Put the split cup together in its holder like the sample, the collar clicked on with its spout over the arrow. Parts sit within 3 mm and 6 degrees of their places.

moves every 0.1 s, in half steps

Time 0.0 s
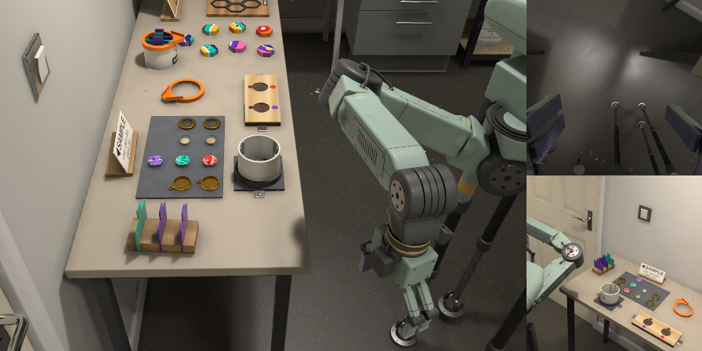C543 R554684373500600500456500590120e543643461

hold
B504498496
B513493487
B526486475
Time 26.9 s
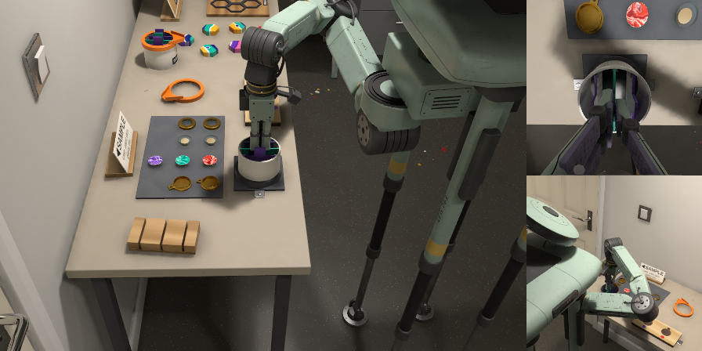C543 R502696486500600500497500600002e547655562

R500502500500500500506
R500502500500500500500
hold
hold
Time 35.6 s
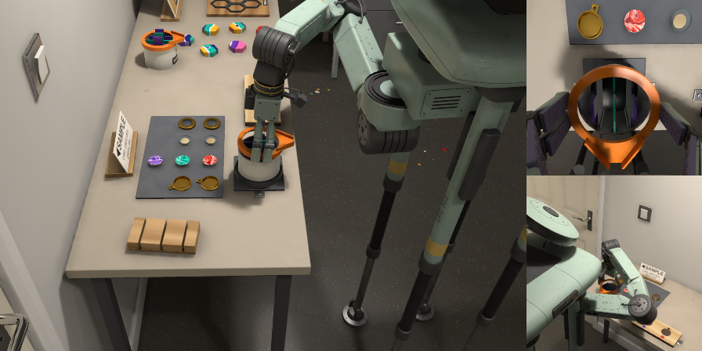C543 R502697486491600500498500600105e553653562

hold
hold
R500502500
R500506500
R500510500
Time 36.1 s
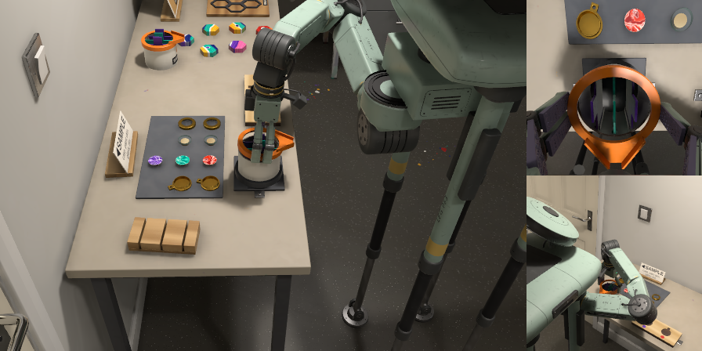C543 R502698486491600500498500600105e552653562

R500510500
R497508501
hold
R496502500
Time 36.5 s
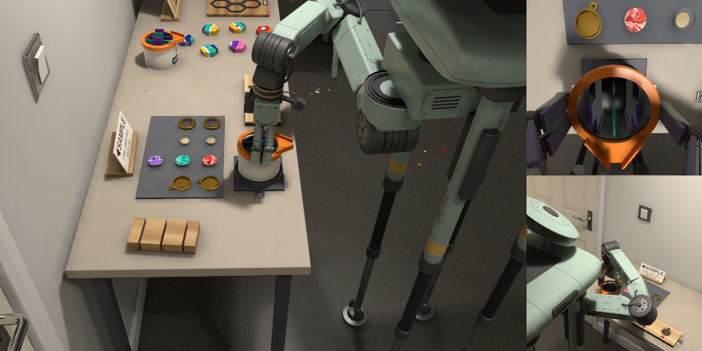C543 R502699486491600500498500600105e552654563

R496500500
R496502500499500497500
R497504501500500493500
R497506501499500490500
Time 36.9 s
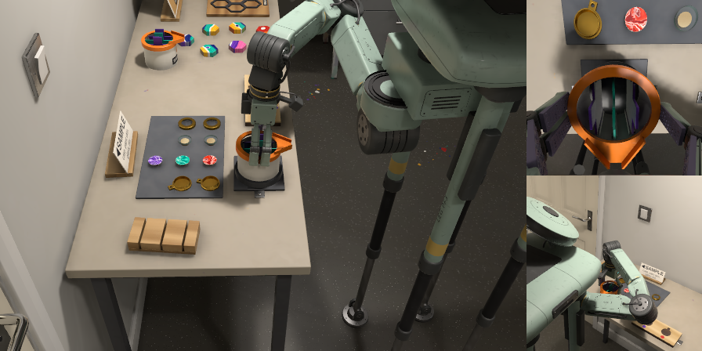C543 R501700486495600500498500600105e551654562

R498506499500500488500
R500506500501500491500
R503504499
hold
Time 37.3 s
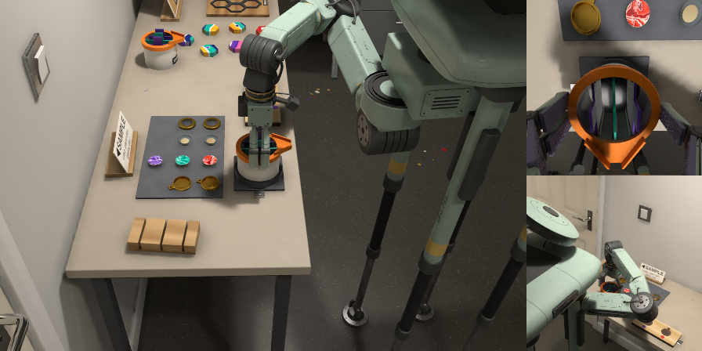C543 R501701486500600500498500600105e548654562

hold
hold
hold
hold
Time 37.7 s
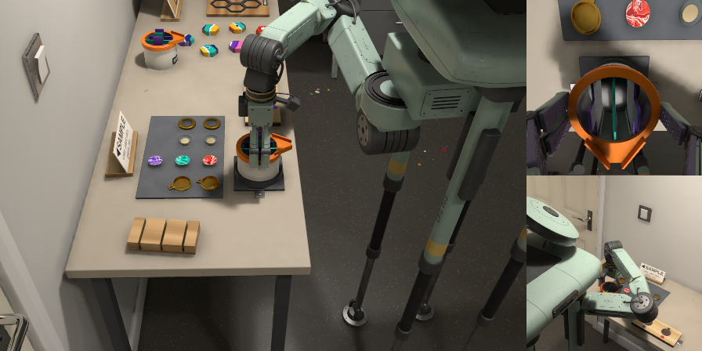C543 R501701486500600500498500600105e548654562

R500506500
R500510500
R500512500
R500518500
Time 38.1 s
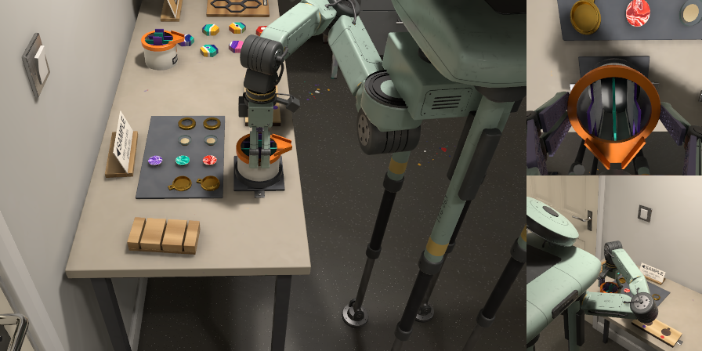C543 R501701486500600500498500600105e548654562

R500522500
R500526500
hold
hold
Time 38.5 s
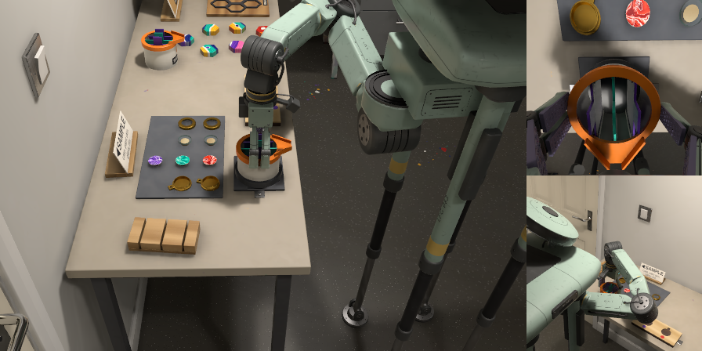C543 R501701486499600500498500600105e548654562

R500516500
R500508500
R500500500
R500496500
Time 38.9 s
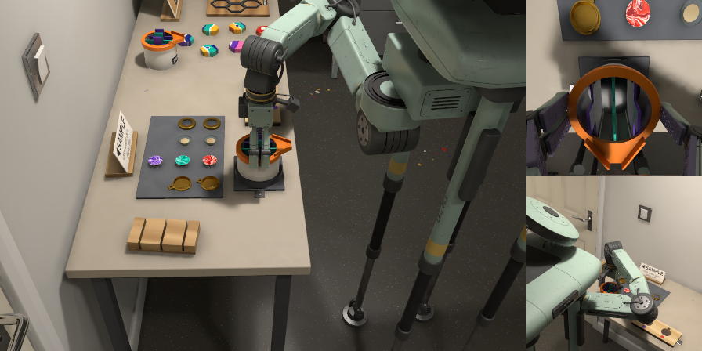C543 R501701486499600500498500600105e548655562

R501494498
hold
hold
hold
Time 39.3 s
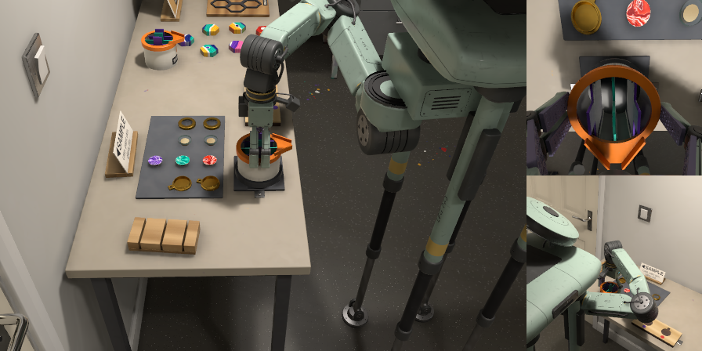C543 R502701485500600500498500600105e548654562

hold
R499502502
R499506502
R500506500
R500502500500500500515
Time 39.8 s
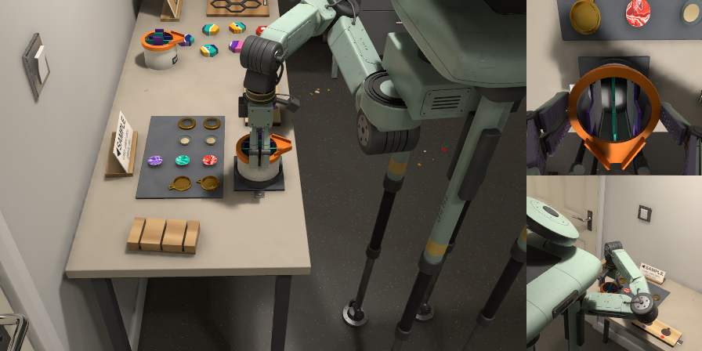C543 R501701486500600500498500600105e548655562

R500502500
hold
hold
hold
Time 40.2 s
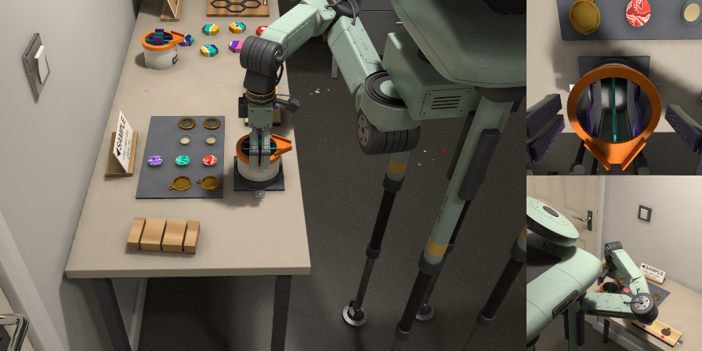C543 R501702486500600500498500600120e548655562

hold
R500498500
R500488500
R503472499e505482496
R506448499e507470493
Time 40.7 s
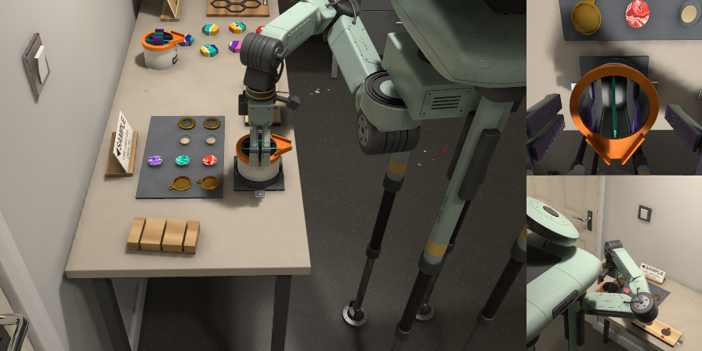C543 R502699486500600500498500600120e549653561

R509426501e510466492
R521416501e514466493
R529424502e519470493
R526442500e516476494
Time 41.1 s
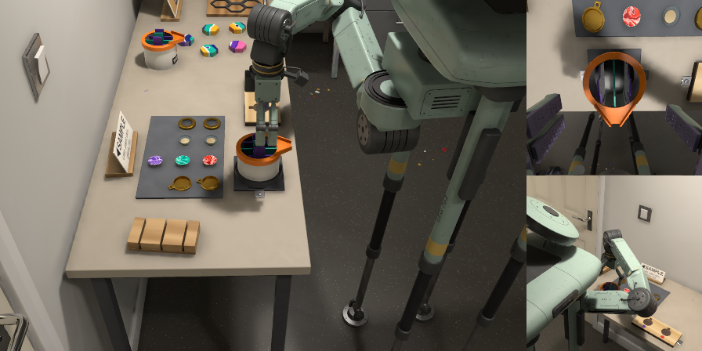C543 R506683486499600500498500600120e552646560

R516464501e510484495
R509482501
hold
hold
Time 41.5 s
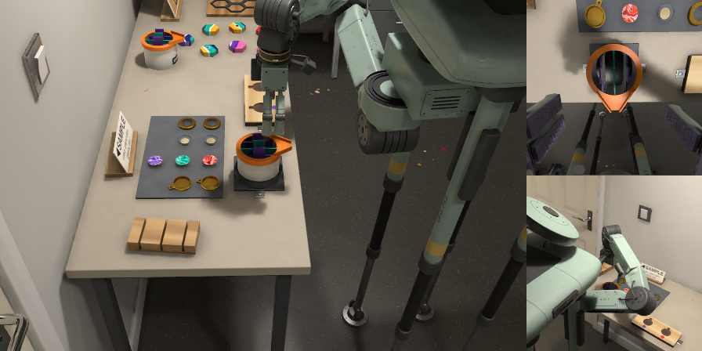C543 R508678486500600500498500600120e553644559

hold
hold
hold
hold
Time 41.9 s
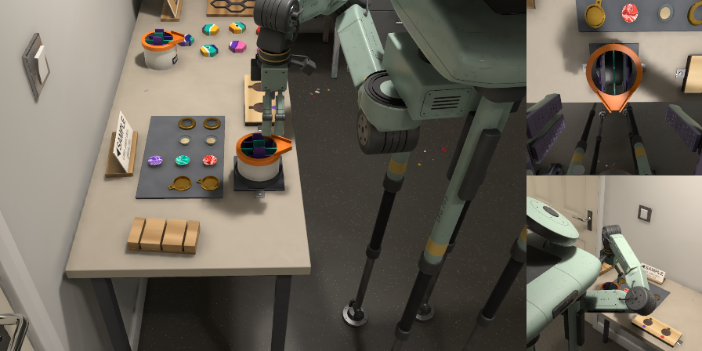C543 R508678486500600500498500600120e553644559

hold
hold
hold
hold
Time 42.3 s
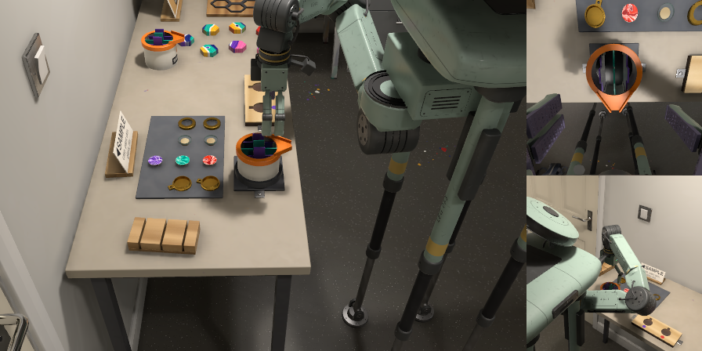C543 R508678486500600500498500600120e553644559

done
